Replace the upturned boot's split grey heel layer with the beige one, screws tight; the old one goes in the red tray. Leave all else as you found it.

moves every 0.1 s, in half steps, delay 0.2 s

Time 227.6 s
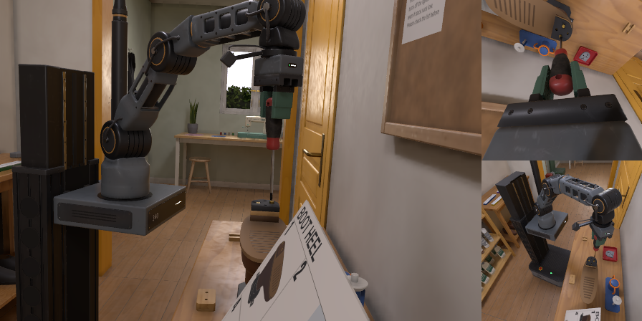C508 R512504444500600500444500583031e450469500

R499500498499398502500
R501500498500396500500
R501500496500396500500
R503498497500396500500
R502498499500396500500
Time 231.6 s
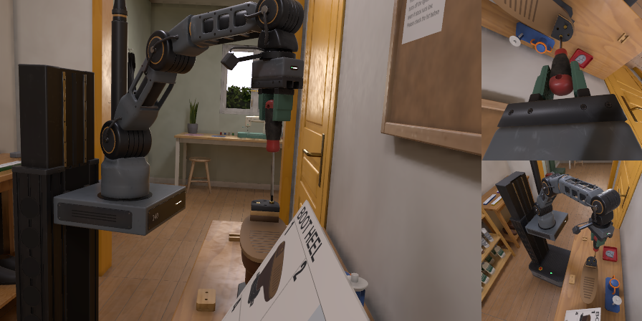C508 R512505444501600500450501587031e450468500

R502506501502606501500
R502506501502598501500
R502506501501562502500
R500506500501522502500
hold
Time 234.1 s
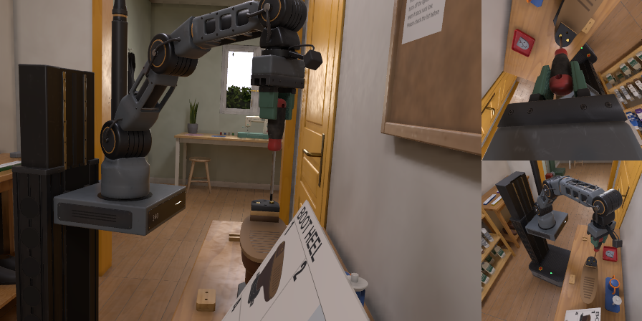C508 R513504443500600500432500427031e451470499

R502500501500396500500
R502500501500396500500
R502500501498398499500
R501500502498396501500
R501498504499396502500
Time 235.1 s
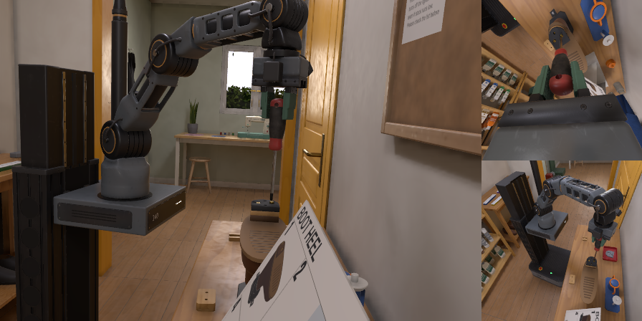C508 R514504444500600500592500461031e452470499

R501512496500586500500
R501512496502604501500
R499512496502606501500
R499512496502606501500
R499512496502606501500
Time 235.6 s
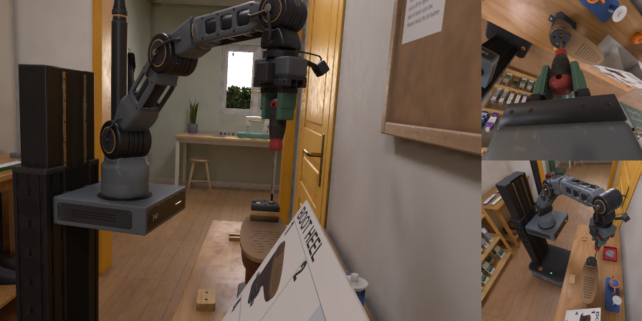C508 R513505444501600500556499417031e451470499

R497512497501606502500
R497512497501608502500
R497512497501606502500
R496512499501606502500
R496512499501608502500
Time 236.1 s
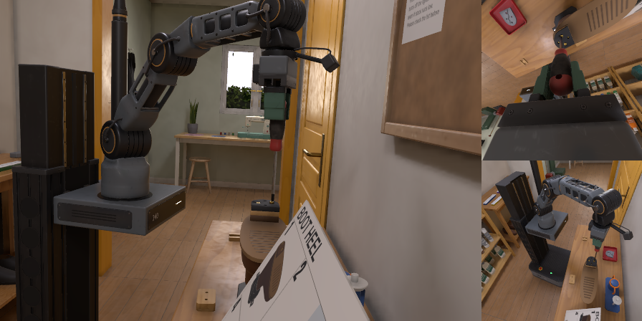C508 R513505443501600500460500408031e451470499

R496512501501606502500
R496512501503606503500
R498512501503606503500
R498512501503606503500
R497512503503606503500
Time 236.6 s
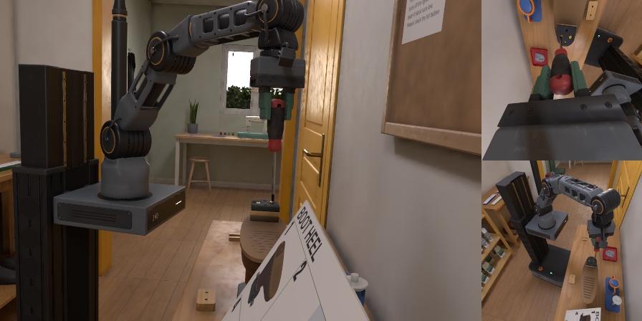C508 R512505443502600499401502484031e450469500

R497512503504608501500
R499512504504608501500
R501512504504606501500
R501512502504606501500
R501512502504606501500
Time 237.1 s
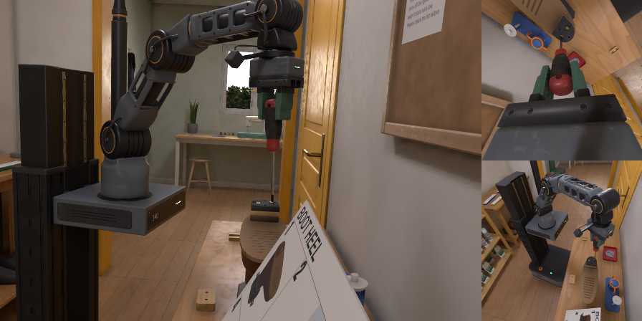C508 R512505444502600499433502574031e449468501

R503512503504606501500
R504512501504608501500
R504512501504598499500
R502512501504560499500
R502512501504522501500
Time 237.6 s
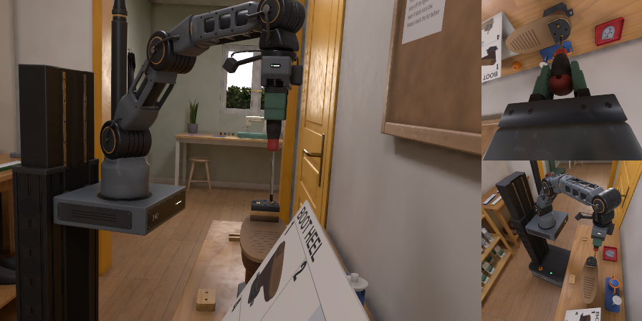C508 R513505445500600499526501596031e450468501

hold
R502512501502502501500
hold
hold
R502502501
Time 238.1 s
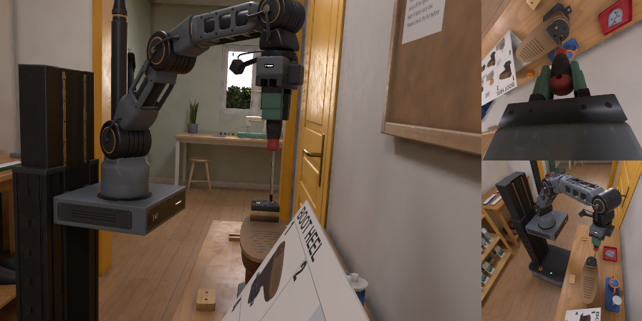C508 R513505445500600499543501590031e450469500

R500492500504494501500
R500490500502458501500
R498496499500418500500
R498498499500400500500
R497500497499396502500
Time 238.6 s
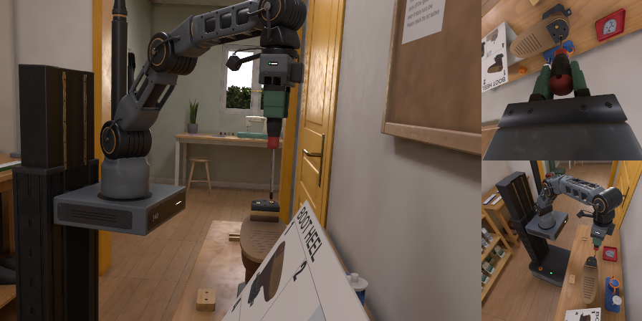C508 R513504445500600500521500598031e451469500

R497500497499398502500
R499500498500398500500
R501500498500396500500
R499498498500396500500
R501500498500394500500
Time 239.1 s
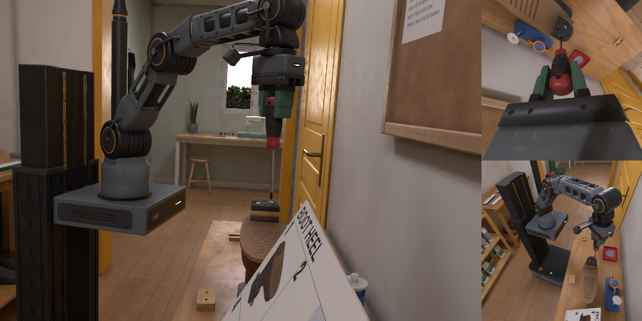C508 R512504444500600500430500571031e450469500

R501500496500396500500
R501500496499398502500
R501500498498398501500
R502500501500396500500
R502498501500396500500
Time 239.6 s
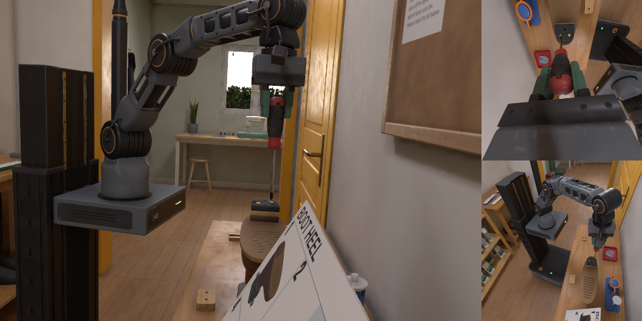C508 R512504443500600500402500479031e451470499

R502500499499396502500
R502500499499398502500
R504500499500398500500
R504500501500396500500
R501500502500396500500
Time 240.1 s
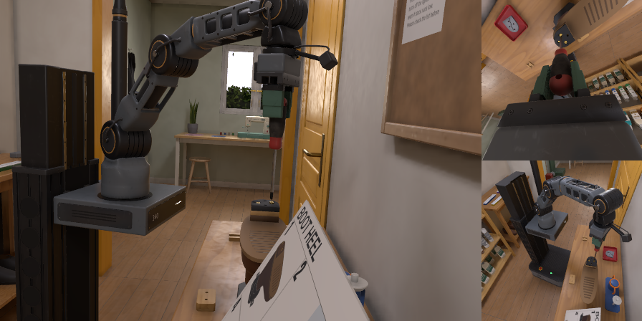C508 R513504443500600500465500406031e452471498

R501498502498396501500
R502498501498396501500
R503500503500396500500
R501500502500396500500
R499500502500404500500
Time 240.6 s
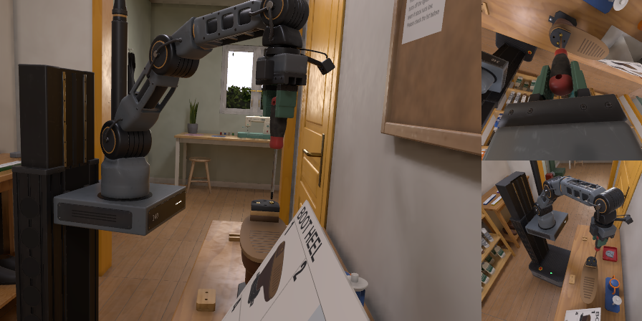C508 R514504443500600500560500420031e452471499

R499500502499440502500
R500500500500478500500
hold
R500498500500500500500
hold
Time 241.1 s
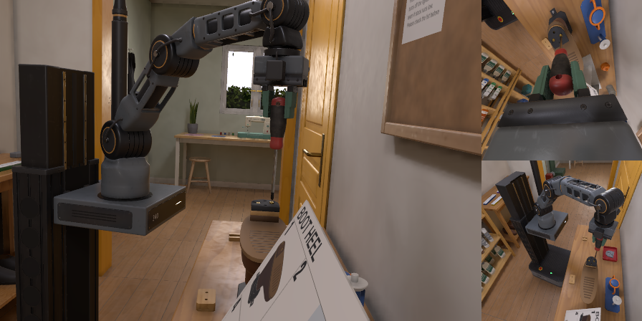C508 R514504444500600500594500465031e452471499

hold
R500504500
R500508500
R500510500
R500510500500508500500
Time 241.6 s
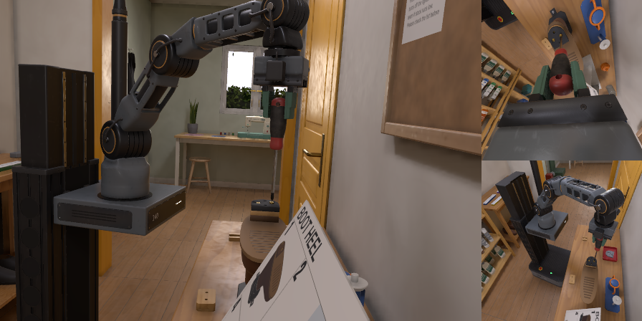C508 R514504444500600500594500465031e452471499

R498508499500544500500
R499506498501584498500
R499506496502602499500
R499506496502604501500
R499506498502604501500
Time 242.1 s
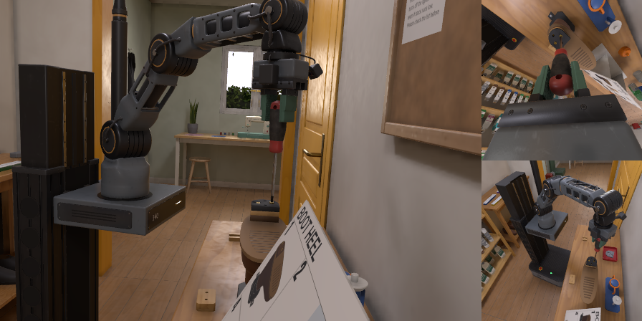C508 R514506443501600500570499429031e451470499

R497506497500604500500
R497506497500604500500
R497506497502606501500
R496506499502606501500
R496506501500604500500
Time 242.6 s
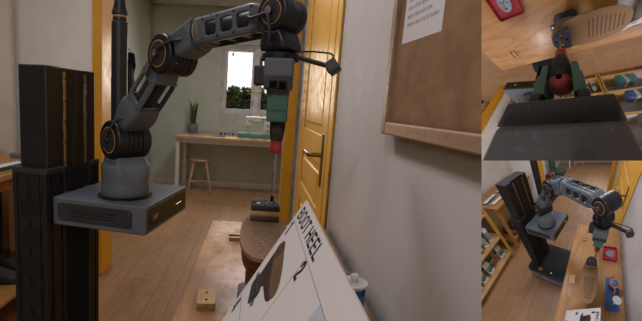C508 R513506443500600500479500402031e451470499

R496506501500604500500
R496506501502606501500
R496506501502606501500
R498506501502602501500
R499506502502604501500
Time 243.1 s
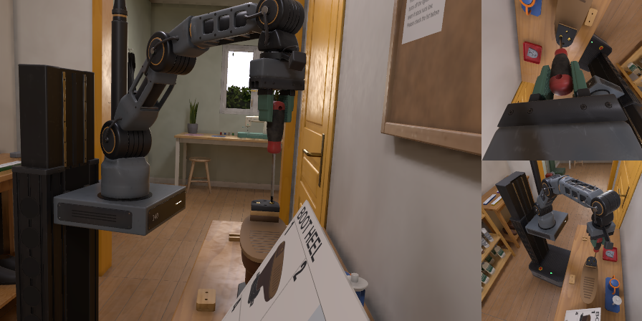C508 R512506443501600500406501466031e450469500

R499506504502604501500
R499506504502606501500
R499506504502604501500
R501506502502606501500
R501506502502606501500
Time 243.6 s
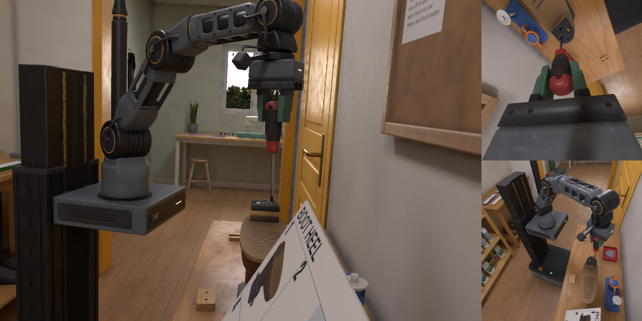C508 R512506444501600499420501560031e449468500

R501506502504606501500
R503506503504606501500
R503506503502604501500
R504506501502596501500
R502506501502560501500
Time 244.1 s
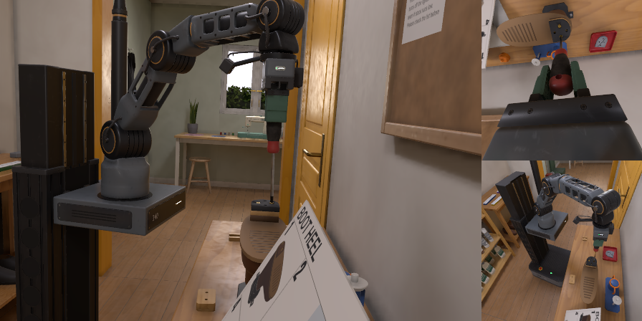C508 R513506445501600499508501600031e450468501

R500506500502520501500
R500506500502504501500
hold
hold
R499498502
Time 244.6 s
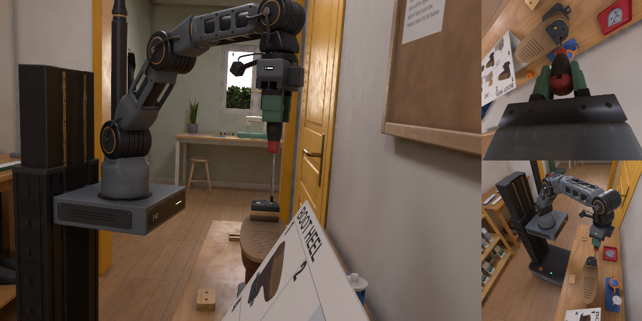C508 R513506445501600499543500590031e450469500

R499494502502492501500
R498492501501456502500
R496496501499418502500
R496500499500400500500
R497498497500398500500
R497498497500396500500
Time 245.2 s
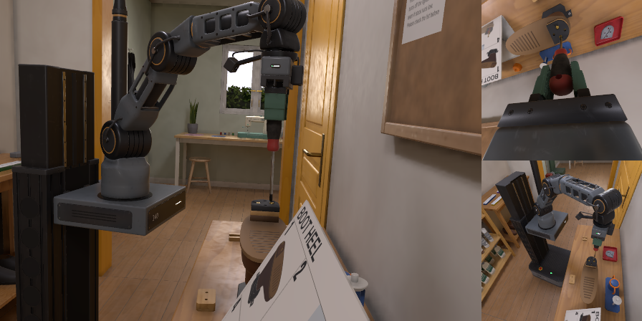C508 R513505445500600500511500599031e450469500

R499500498499396502500
R499500498499398502500
R499500496500396500500
R499500496500396500500
R499500496500396500500
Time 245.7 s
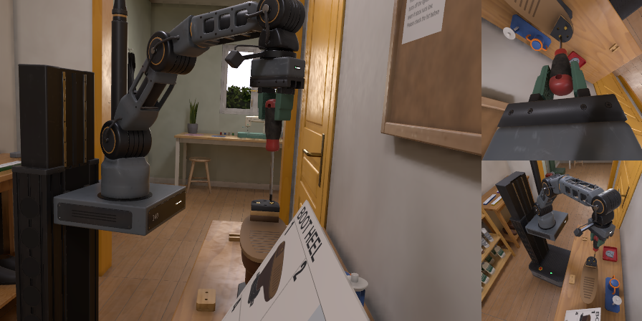C508 R512505444500600500422500563031e450469500

R501500498499396502500
R501500498499398502500
R503498497500396500500
R503498497500396500500
R502500499498396499500
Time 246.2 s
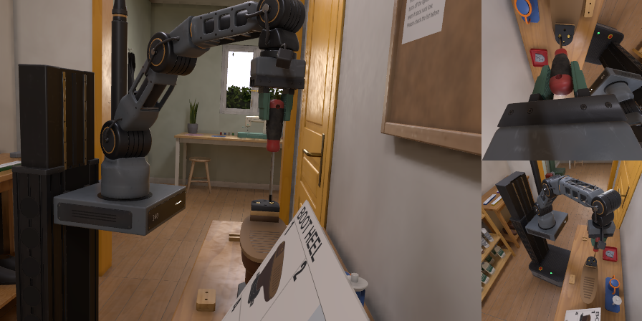C508 R512505443500600500405500469031e451470499

R504500501498396499500
R504498501499398502500
R504500499499396502500
R504500501500398500500
R503500503500396500500
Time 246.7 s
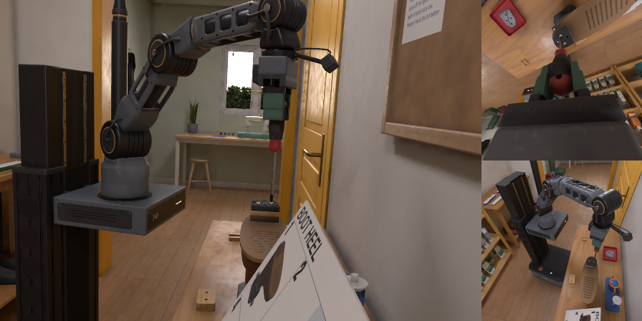C508 R513505443500600500475500403031e451471499

R503500503499396502500
R501500502498398501500
R501498502500396500500
R501498504500404500500
R501508502500440500500
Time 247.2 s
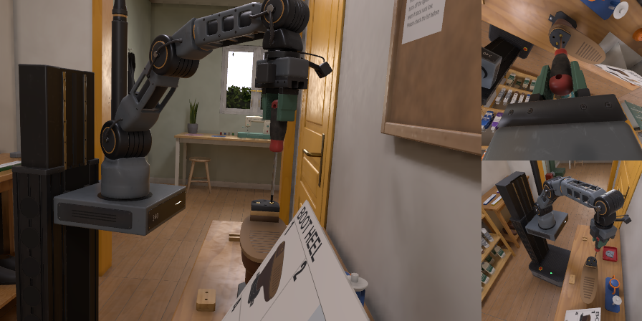C508 R514505443500600500568500427031e452471499

R500512500500486500500
R499508498500542500500
R499506496500584500500
R499506496502602501500
R497506495502606501500
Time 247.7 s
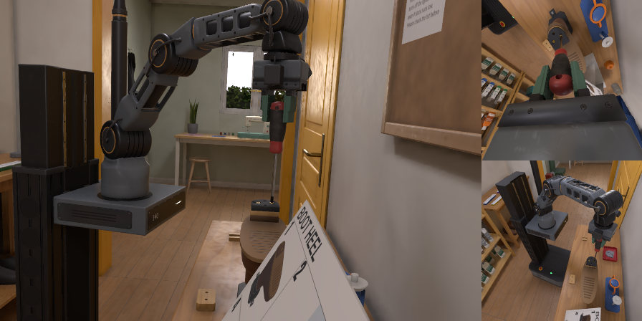C508 R514506444500600500588500452031e452470499

R497506497500608500500
R496506499500606500500
R497506497502604501500
R497506497502606501500
R496506499502606501500
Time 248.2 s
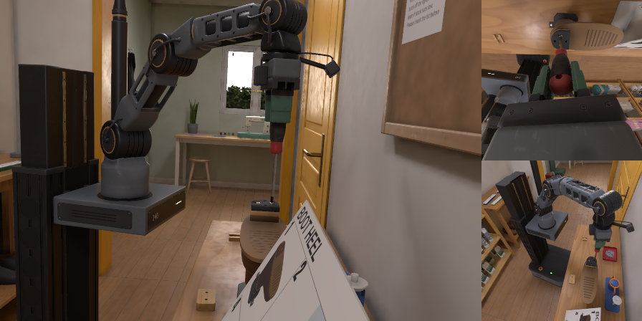C508 R513506443501600500509499400031e451470499

R496506501500606500500
R496506501502606501500
R496506501502606501500
R498506501502606501500
R497506503502606501500
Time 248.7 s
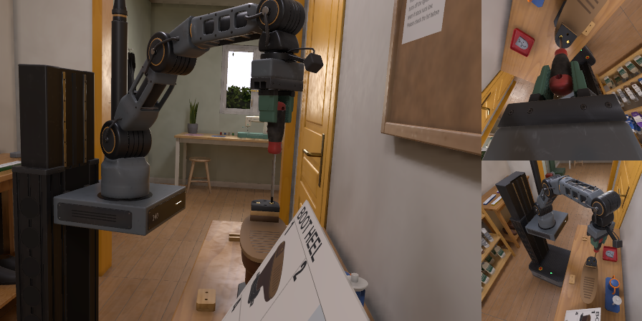C508 R512506443501600500421501439031e450469499

R497506503502606501500
R499506504502606501500
R499506504502606501500
R501506502502604501500
R501506502504606501500
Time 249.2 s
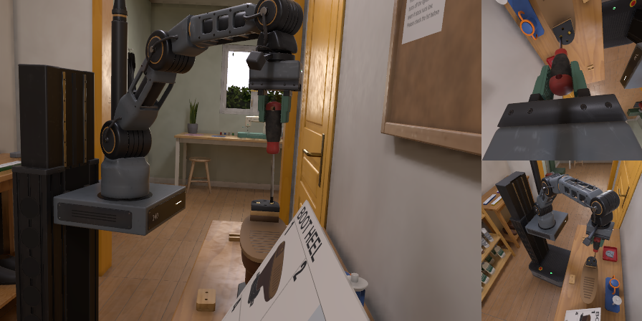C508 R512506444501600499406501534031e449468500

R501506502504606501500
R501506502502608501500
R503506503502606501500
R503506503502606501500
R504506501502598501500
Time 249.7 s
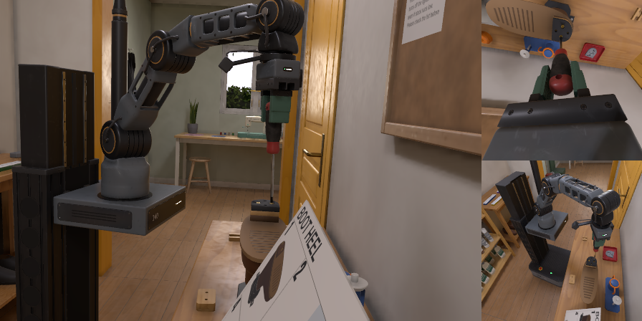C508 R512506444501600499478501597031e450468501

R502506501502560501500
R500506500502522501500
hold
hold
R500498500
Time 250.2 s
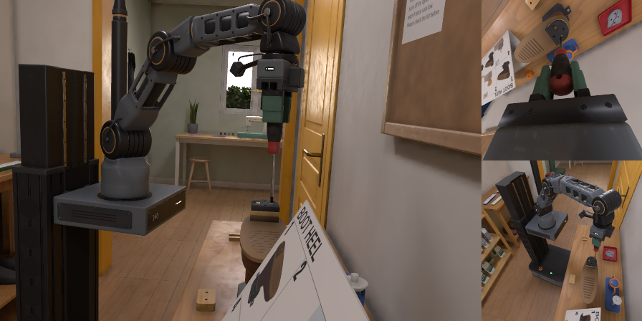C508 R513506445500600499542500591031e450469501

R500494500502494501500
R498492501502458501500
R496496501499418502500
R496500499499400502500
R498500499500396500500
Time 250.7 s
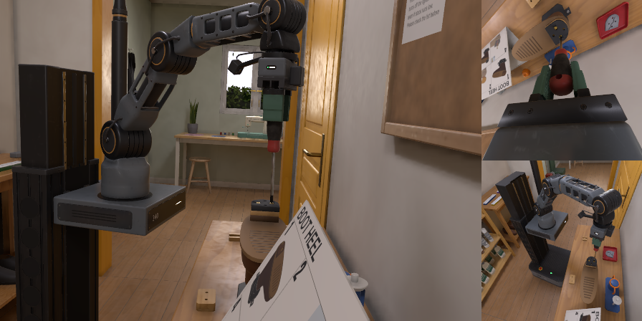C508 R513505445500600500529500596031e450469500

R497498497500398500500
R497498497500398500500
R499500496500396500500
R499500496499396502500
R499500498499398502500
